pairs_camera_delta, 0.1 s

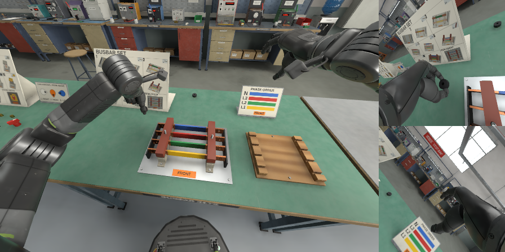R 267 -205 409, 6 5 100, -28 -96 7, 79, tips 15 0 125, 24 94 125, 7 94 125, -10 40 66, -22 39 59. L -193 -73 529, -1 67 74, 39 68 -61, 14, tips 15 -27 124, 15 -67 125, 7 -45 63, -10 -42 57, -22 -41 52. Base. Camera 482, 0 -68 -74

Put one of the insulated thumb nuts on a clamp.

R: position x=+0 y=+0 z=+0 grip=+1 thumb thumb_x=+0 thumb_y=+0 thumb_z=+0 index index_x=+0 index_y=+0 index_z=+0 middle middle_x=+0 middle_y=+0 middle_z=+0 ring ring_x=+0 ring_y=+0 ring_z=+0 little little_x=+0 little_y=+0 little_z=+0 | L: position x=+45 y=+27 z=-25 rotation rx=-0.5 ry=-5.8 rz=-6.9 grip=-14 thumb thumb_x=+1 thumb_y=-13 thumb_z=-3 index index_x=+2 index_y=+13 index_z=-3 middle middle_x=+0 middle_y=+0 middle_z=+0 ring ring_x=+0 ring_y=+0 ring_z=-1 little little_x=+1 little_y=+0 little_z=+0 | base forward=+0 left=+0 turn_left=+0.0
